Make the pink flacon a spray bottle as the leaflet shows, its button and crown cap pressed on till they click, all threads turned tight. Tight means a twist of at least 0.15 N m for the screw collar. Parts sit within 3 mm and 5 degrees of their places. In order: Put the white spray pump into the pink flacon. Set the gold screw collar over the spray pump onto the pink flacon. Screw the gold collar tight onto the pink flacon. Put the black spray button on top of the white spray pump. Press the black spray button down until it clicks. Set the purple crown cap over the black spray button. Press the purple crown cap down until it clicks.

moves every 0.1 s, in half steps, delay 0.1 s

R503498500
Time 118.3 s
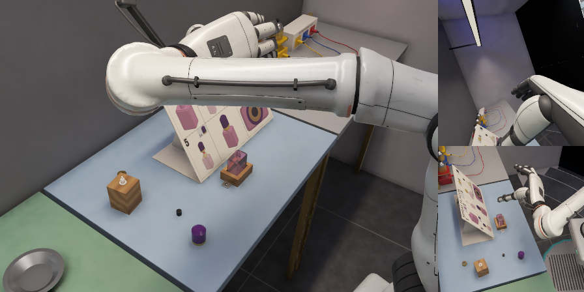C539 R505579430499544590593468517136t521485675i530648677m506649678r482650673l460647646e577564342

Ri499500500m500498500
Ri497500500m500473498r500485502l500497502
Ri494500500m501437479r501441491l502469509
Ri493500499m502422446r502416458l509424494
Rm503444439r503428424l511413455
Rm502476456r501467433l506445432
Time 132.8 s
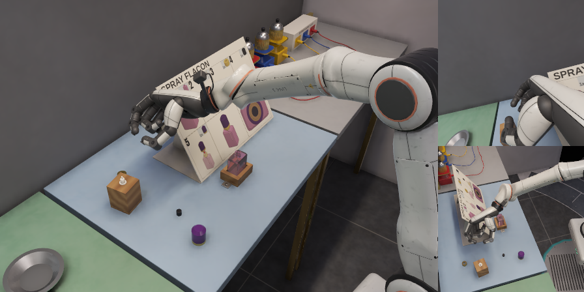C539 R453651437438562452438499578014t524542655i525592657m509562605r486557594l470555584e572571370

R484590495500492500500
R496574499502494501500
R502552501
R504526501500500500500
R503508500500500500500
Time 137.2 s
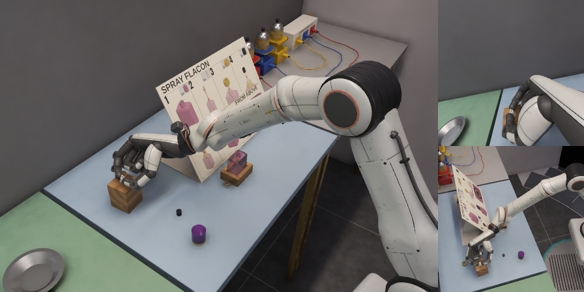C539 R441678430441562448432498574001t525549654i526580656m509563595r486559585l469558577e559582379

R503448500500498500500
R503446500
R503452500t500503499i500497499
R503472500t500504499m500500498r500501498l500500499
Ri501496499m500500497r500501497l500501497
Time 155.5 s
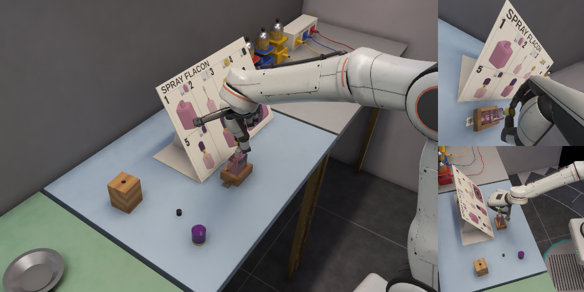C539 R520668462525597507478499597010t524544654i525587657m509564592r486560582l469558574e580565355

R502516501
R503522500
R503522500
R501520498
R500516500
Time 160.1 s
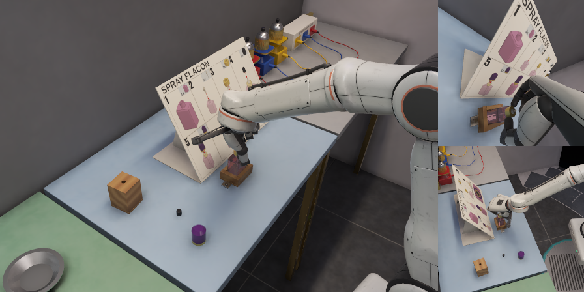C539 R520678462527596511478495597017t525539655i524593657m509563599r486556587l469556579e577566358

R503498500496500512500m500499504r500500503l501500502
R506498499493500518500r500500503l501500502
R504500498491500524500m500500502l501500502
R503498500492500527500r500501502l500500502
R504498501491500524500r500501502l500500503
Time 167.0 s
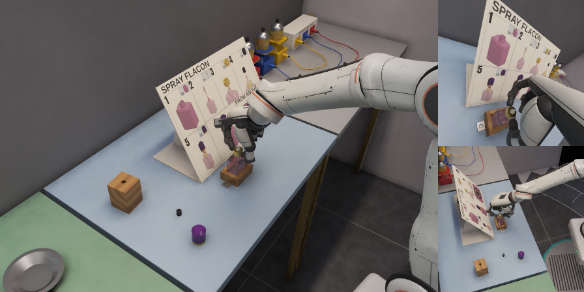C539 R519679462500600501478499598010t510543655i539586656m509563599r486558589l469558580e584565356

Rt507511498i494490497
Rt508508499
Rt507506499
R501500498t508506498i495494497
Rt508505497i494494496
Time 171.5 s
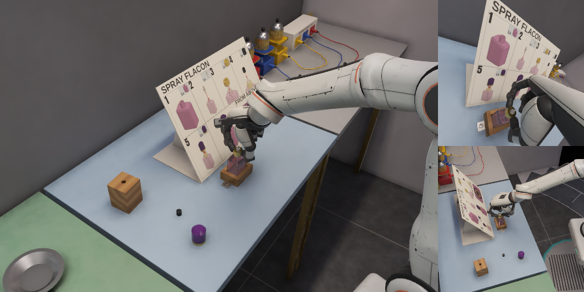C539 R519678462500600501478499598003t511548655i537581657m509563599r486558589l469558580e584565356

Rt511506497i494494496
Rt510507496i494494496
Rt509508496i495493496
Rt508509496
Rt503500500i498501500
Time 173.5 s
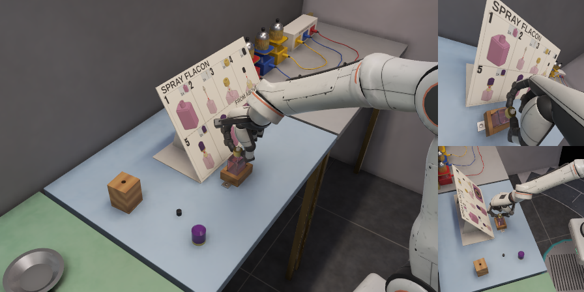C539 R519679462500600501478499598004t512547655i536582657m509563599r486558589l469558580e584565356

R501500498t511507496i494494496
Rt510508496i495493496
Rt508509496i496493496
hold
Rt502498500i499503500
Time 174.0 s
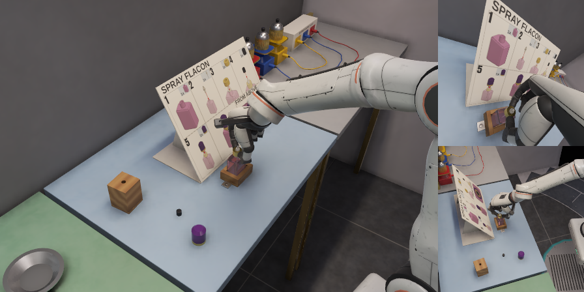C539 R519679462500600501478499598009t522544655i527585656m509563599r486558589l469558580e584565356

Rt501495500i500505500
Rt499496500i501505500
Rt494498500i506502500
Rt488502500i511498500
Rt485505500i513495500
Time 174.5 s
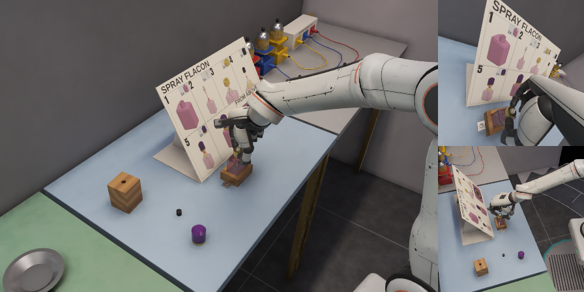C539 R519679462500600501478499598016t522540655i528590656m509563599r486558589l469558580e584565356

Rt489507500i509494500
Rt497508499i503493499
Rt505510498i497491498
Rt507511497i494490496
Rt508506498i495493497
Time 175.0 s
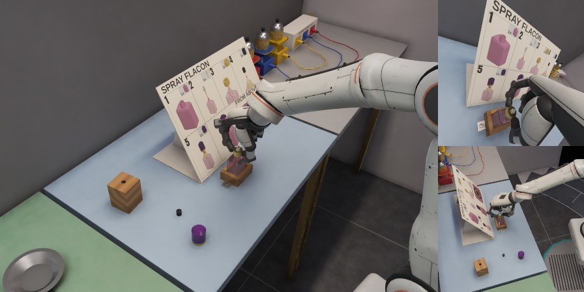C539 R519679462500600501478499598002t509549654i540581655m509563599r486558589l469558580e584565356

Ri495493497
Rt508505498i494494497
Rt509505497i494494496
Rt510506497i494494496
Rt510507497i494494496
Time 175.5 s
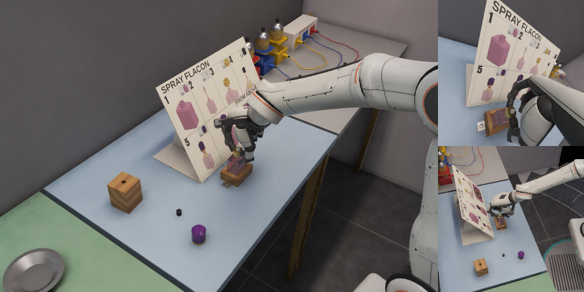C539 R519679462500600501478499598005t514547655i535583657m509563599r486558589l469558580e584565356

Rt509507497i494493496
Rt509508496i495492496
Ri497492496
Rt503499499i498501499
Rt501496500i500504500
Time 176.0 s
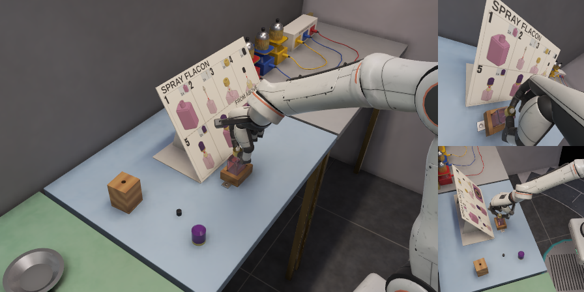C539 R519679462500600501478499598009t524544655i526585656m509563599r486558589l469558580e584565356

Rt499495500i500505500
Rt495497500i504503500
Rt490501500i510500500
Rt486505500i514496500
Rt487506500i512494500
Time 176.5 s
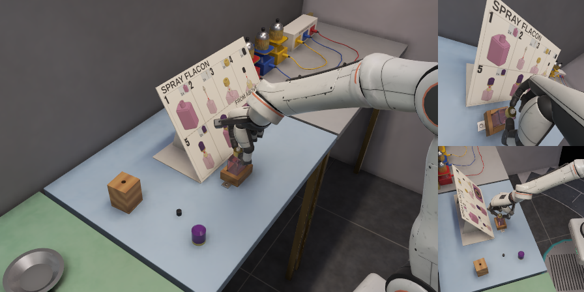C539 R519679462500600501478499598016t519539655i530590656m509563599r486558589l469558580e584565356

Rt494507499i505493499
Rt502509499i498491498
Rt507511498i494490497
Rt508508499
Ri495493497
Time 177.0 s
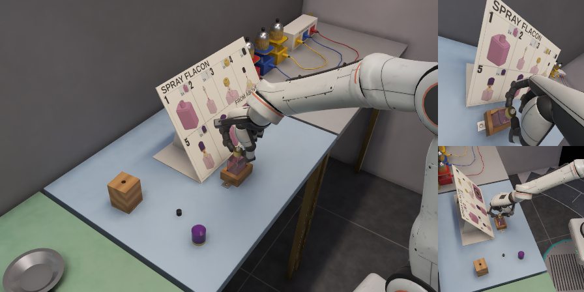C539 R519679462500600501478499598001t510549654i539581656m509563599r486558589l469558580e584565356

Rt508505498i495494497
Rt508505497i494494496
Rt510505497i494494496
Rt510506496i494494495
Rt510507496i494493495
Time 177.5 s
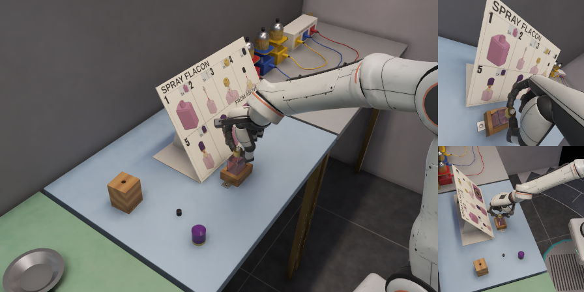C539 R519679462500600501478499598006t514546655i534583657m509563599r486558589l469558580e584565356

R501500498t509508496i495493496
Rt508509496i496492496
Rt503500500i497501500
Rt502497500i499503500
Rt500495500i500505500
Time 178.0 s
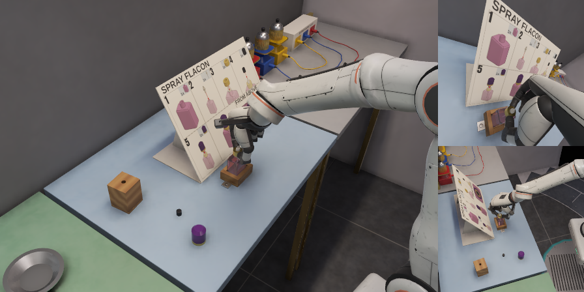C539 R519679462500600501478499598010t524543655i525586656m509563599r486558589l469558580e584565356

R500500500t498496500i502503500
Rt492499500i507501500
Rt487503500i512497500
Rt486506500i513494500
Rt491507499i508494499
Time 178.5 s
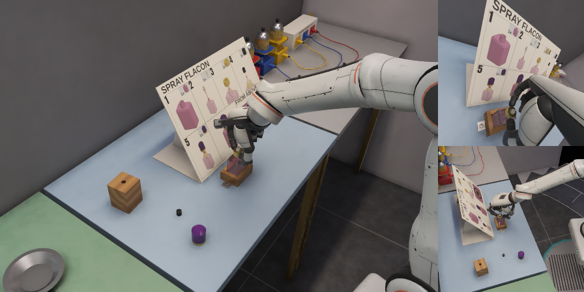C539 R519679462500600501478499598015t516540655i532589657m509563599r486558589l469558580e584565356

Rt499508499i501492499
Rt505510498i496491497
Rt507511498i494490497
Rt508507499i496493497
Rt508506498i495494497
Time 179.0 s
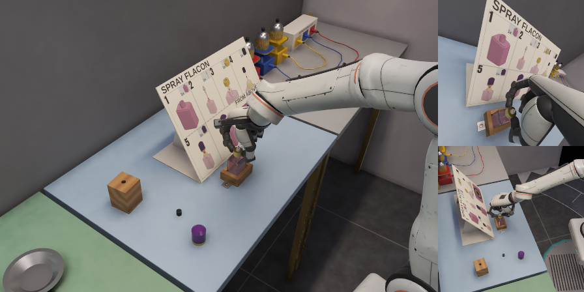C539 R519679462500600501478499598002t509549654i538581656m509563599r486558589l469558580e584565356

Rt509505497i495494496
Rt510505497i494494496
Rt510506497i494494496
Rt511507497i494494496
Rt510508496i494494496
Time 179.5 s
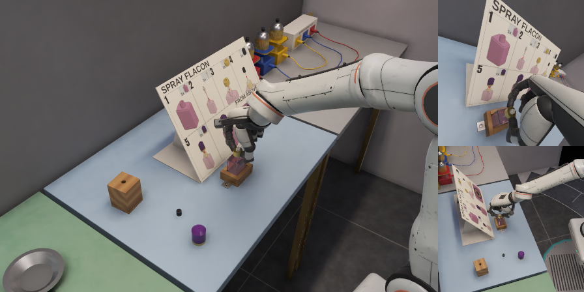C539 R519679462500600501478499598006t515545655i533583657m509563599r486558589l469558580e584565356

Rt510508496
Ri498492496
Rt502498500i499502500
Rt499495500i499505500
Ri500505500
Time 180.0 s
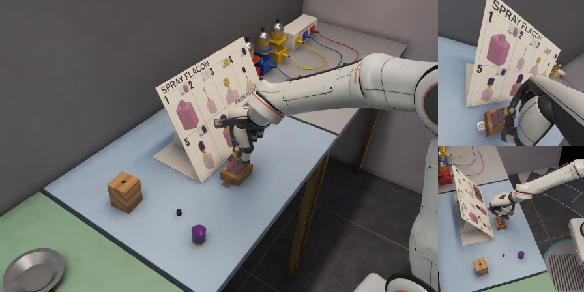C539 R519679462500600501478499598010t525543655i526586656m509563599r486558589l469558580e584565356

Rt494498500i505502500
Rt489502500i511498500
Rt486505500i514495500
Rt489507499i511494499
Rt496507499i504493499
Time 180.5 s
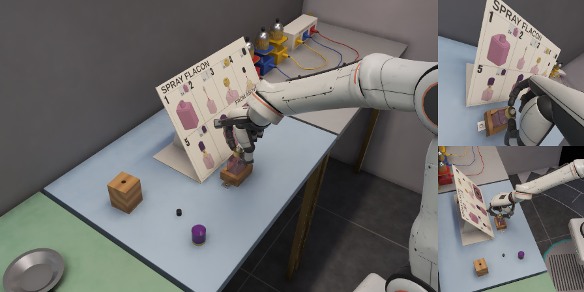C539 R519679462500600501478499598013t513542655i536588656m509563599r486558589l469558580e584565356

Rt503509499i497491498
Rt507510498i494490497
Rt507507498i494492497
Rt507506498i495494497
Rt508506498i495494497
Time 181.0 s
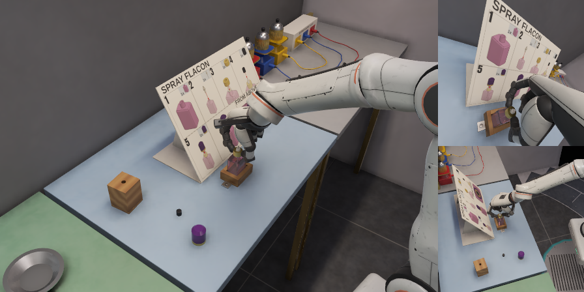C539 R519679462500600501478499598002t510549655i539581656m509563599r486558589l469558580e584565356

Rt509506497i494494496
Rt510506497i494494496
Rt511506497i494494496
R501500498t510507496i494494496
Rt510508496i495493496
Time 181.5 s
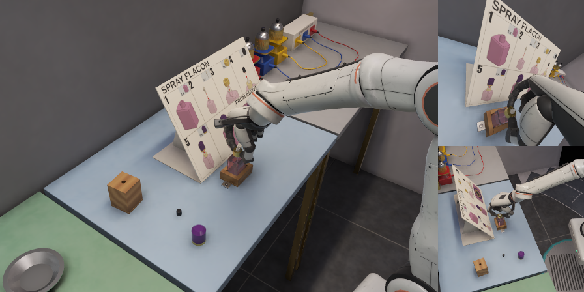C539 R519679462500600501478499598007t516545655i532584657m509563599r486558589l469558580e584565356

Rt508509496i496493496
Rt503500500i497501500
Rt501497500i499504500
Rt500496500i500505500
Rt497497499i504503499
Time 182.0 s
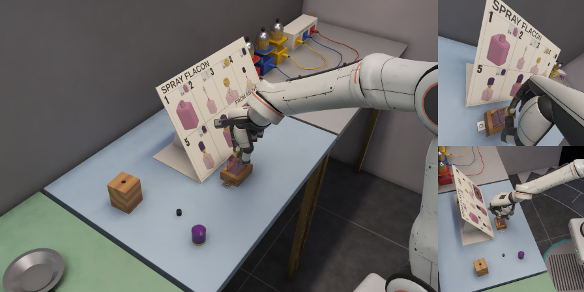C539 R519679462500600501478499598011t524542655i525587657m509563599r486558589l469558580e584565356

Rt491500500i509500500
Rt486503500i513496500
Rt486506500i512494500
Rt493507499i507494499
Rt501509499i500492499
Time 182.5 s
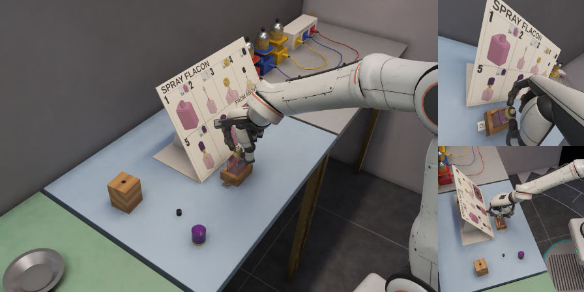C539 R519679462500600501478499598011t510543655i538587656m509563599r486558589l469558580e584565356

Rt506510498i495490497
Rt507510498i494490497
Rt507506498i495493497
Rt508505498i495494497
Rt509505498i494494496
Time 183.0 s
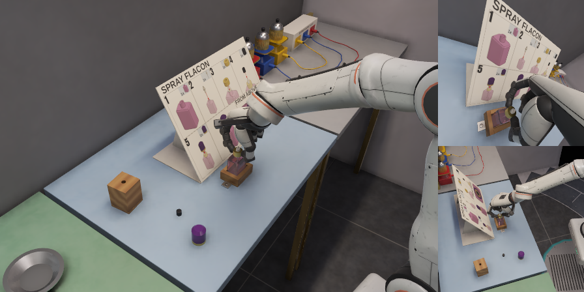C539 R519679462500600501478499598001t510550655i539581656m509563599r486558589l469558580e584565356

Rt509505497i493495496
Rt510506497i493495496
Rt511507497i494494496
Rt510508497i495493496
Rt508508496i496493496
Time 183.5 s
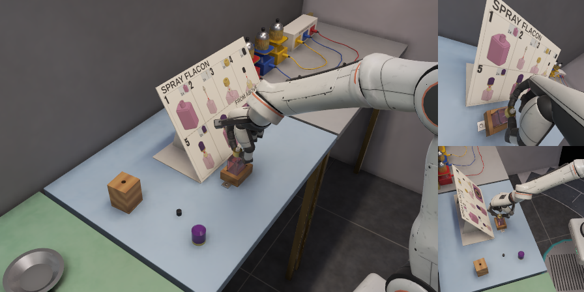C539 R519679462500600501478499598008t518545655i530585657m509563599r486558589l469558580e584565356

Rt506509496
Rt502498500i499503500
Rt500495500i500505500
Rt498495500i502505500
R501500498t493498500i506502500
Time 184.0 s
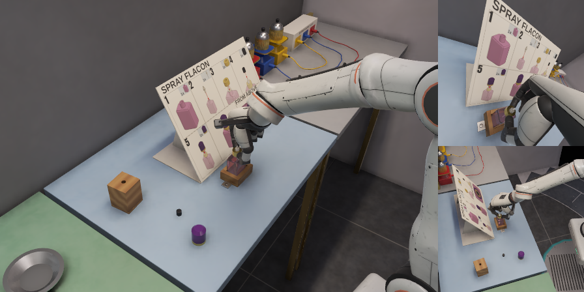C539 R519679462500600501478499598012t524542655i525588656m509563599r486558589l469558580e584565356

Rt488502500i512498500
Rt486505500i513494500
Rt490507499i509493499
Rt497508499i502493499
Rt504510498i496491497
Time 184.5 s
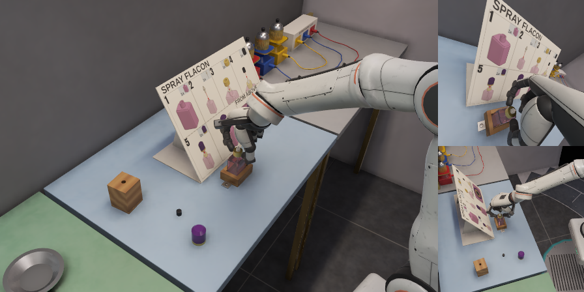C539 R519679462500600501478499598009t509544655i540585656m509563599r486558589l469558580e584565356

Rt507510498i494490497
Rt507506499i495493497
Rt508505499
Rt508505498i495494496
Rt509505497i494494496
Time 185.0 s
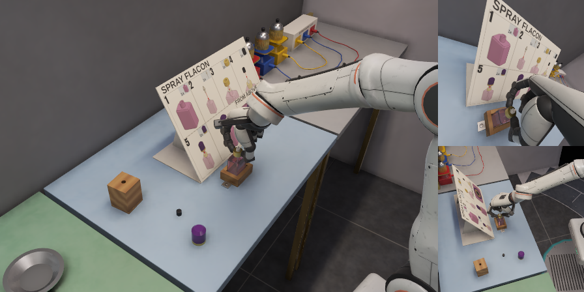C539 R519679462500600501478499598002t511549655i537581656m509563599r486558589l469558580e584565356

Rt510505497i494494496
Rt510506497i494494496
Rt510507497i494494496
Rt509508496i495493496
Rt508509496
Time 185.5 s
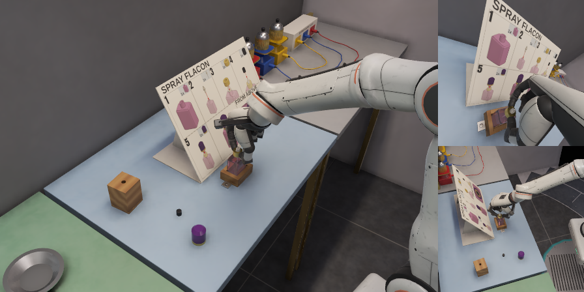C539 R519679462500600501478499598008t519545655i529585657m509563599r486558589l469558580e584565356

Rt502499500i498501500
Rt501496500i500504500
Rt499495500i500505500
Rt496497500i505503500
Rt490500500i510500500
